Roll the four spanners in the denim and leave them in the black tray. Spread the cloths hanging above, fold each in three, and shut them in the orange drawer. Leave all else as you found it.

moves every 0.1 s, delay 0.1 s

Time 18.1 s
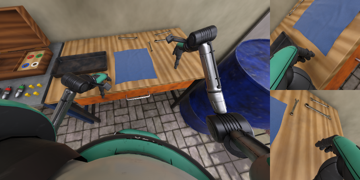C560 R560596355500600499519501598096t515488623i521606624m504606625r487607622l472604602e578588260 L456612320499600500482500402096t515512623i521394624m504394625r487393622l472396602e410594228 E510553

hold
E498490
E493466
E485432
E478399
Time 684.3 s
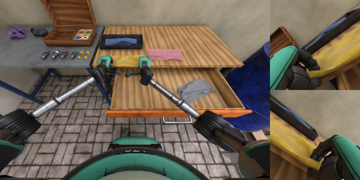C558 R513614376501580560501440580021t515530624i521565625m504567626r487562621l472563609e572592266 L458613378501581559499559419010t516463622i521439624m504436625r488440622l473439609e402580265 E500549

R500502496506500500500t500504500i500496500m500494499r500495500l500495500 L500502496506500500500t500502501i500501500m500502500r500502500l500502500
R499502496505500500500i500497500m500495500r500494500l500495500 L500503497506500500500t499502501i500502500m500502500r500503500l500502500
R500502496505500500500t499497502i500501500m500496500r500495500l500495500 L500502497507500500500l500502500
R499502497504500500500t499501501m500494500r500494500l500495500 L501502497505500500500t500498499i500504499m500503499
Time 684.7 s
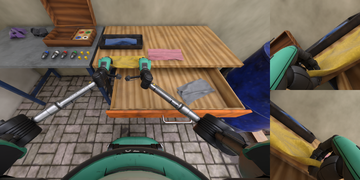C558 R513614374501574567501433574010t515536624i521561625m504563626r487556622l472558609e572593263 L458613377501575566499566425008t516462623i521440625m504438625r488443622l473441609e402582262 E500549

Rt500503500r501493499l500495500 Lt500496499i500505499m500504499r500501500l500502500
Rt500504500m501493499r501493499l500495500 Lt501495499
R500503500500500500500t500504500m501492499r501497499l500495500 Lt500495499i500505499
Rt500504500m500497499 Lt501494498i499506498m500504499r500501500l500501500
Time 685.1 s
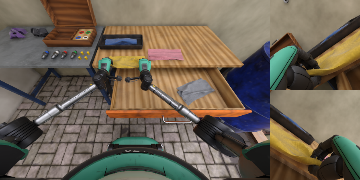C558 R513614374501572569501431572007t515539624i521562625m504560627r487553623l472552609e572594263 L458613376501573568499568427005t516460622i521442625m504439625r488444622l473443609e403584260 E500549

Rt500505500 Lt501493498i499507498m500505499r500502500
Rt500506500 Lt501492497i500508497l500501500
Lt501491496i500508497m501506498
Rt500506498i500498499m501495498r500501499l500504500 Lt501489496i500509497m501506498l500501500
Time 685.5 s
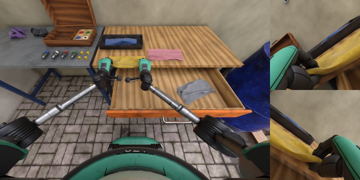C558 R513614374501572570501430572003t515543625i521563625m503560627r487553623l472549609e572594262 L458613376501573568499568427003t516459622i521443625m504440625r488446622l473444609e403584260 E500549

R500503500t502517492i500491497m501492496l500507500 L499502500t501489496i499510497m500507498
R500502499498500501500t503530486i499483495m501486495r501495498l500504500 L499500499t501488495
R500500498497500501500t504533483i499481494m501485495r501495498 L499499498t501486494i499512496m500508497r500501500l499501500
R500499497m501485494 L498499497t502485494r500502500l499502500
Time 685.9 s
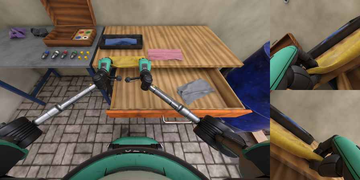C558 R513614374501572569501431572000t515546624i521561625m504560626r488553622l472554609e572594262 L458612376501573568499568427001t516458622i521443625m504441626r488446622l473445609e403584260 E500549

R500499496i499481493r500497499 L499498496499501500500t502484493i499513495m501507497
R500498495498500500500 L500497495498501500500t502483493i499514495m501508497
R500497494497500500500 L500497494498500500500t502482492
R500497495497500500500 L500496495498500500500t502480491i500515494m500508497r500501500
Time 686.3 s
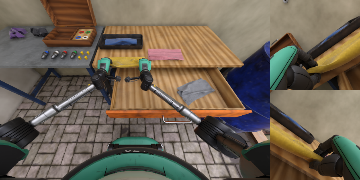C558 R513613372501574567501433574000t515546624i520561625m505559627r488549620l472554609e573594262 L458611374502574567498567426000t516458622i520443625m504443625r488448622l472446609e401583259 E500549

R500498496 L500497496498500500500t502479490i500516493m500508496l500501500
Lt503478489i499517493
R500499499 Lt502477489m501509496r500501500
Lt502476488i498518492
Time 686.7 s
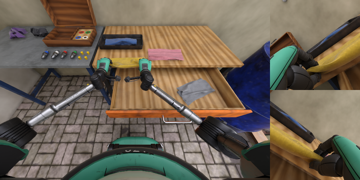C558 R513612370501576565501435576000t515546624i520561625m505559627r488549620l472554609e574594261 L458611372502576566498566424000t516457622i521444626m504444625r488449622l472447609e400582259 E500549

Lt503475487i499519492
Lt503474487m500509496l500501500
hold
Lr500501500
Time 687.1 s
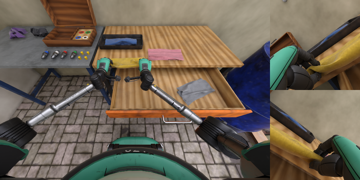C558 R513612370501576565501435576000t515546624i520561625m505559627r488549620l472554609e574594261 L458611372502575566498566425000t518456622i526444626m504447624r488450622l472448609e400582259 E500549

Lt501475487i493519492m501507497l500501500
hold
Lt502475487m501507497r500501500
Li497522491l500501500
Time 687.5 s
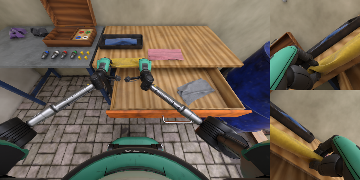C558 R513612370501576565501435576000t515546624i520561625m505559627r488549620l472554609e574594261 L458611372502575566498566425000t516455622i522443626m504448624r488451622l472449609e400582259 E500549

R500499500 Lt503474487
R500496499499501500500 L500497498499500500500t503474486r500501500
R501493497498501500500 L500493497498500500500i497523490m501508496l500501500
R501489496498500500500 L499489496497499500500
R501487495497500499500e506497504 L500487495497499500500
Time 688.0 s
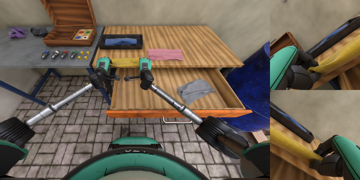C558 R513610369501577564502436577000t515546624i520561625m505559627r488549620l472554609e574594261 L458609372501577564498564423000t516455622i521443627m503448624r488452622l472450609e399581259 E500549

R500485493496500500500r500501500e506496505 L500486493496500500500e491490503
R500484492496500500500 L500485492496500500500e490488503
R500483492495500500500 L500483492495500500500
R501483492495500500500r500499500 L501483491495500500500
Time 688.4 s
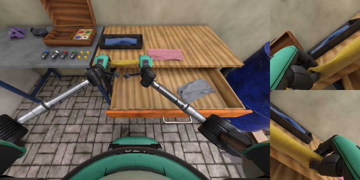C558 R513604366501580560501440580000t515546624i520561625m505559627r488550620l472554609e576592262 L458603368501580560499560420000t515455622i521443627m503448624r488452622l472450609e396577260 E500549

R502483492495500500500 L502483492495500500500
R504484493495500500500 L504484494495500500500
R509484495495500500500 L508484495495500500500
R513486497495501500500r500501500 L512486496495500500500
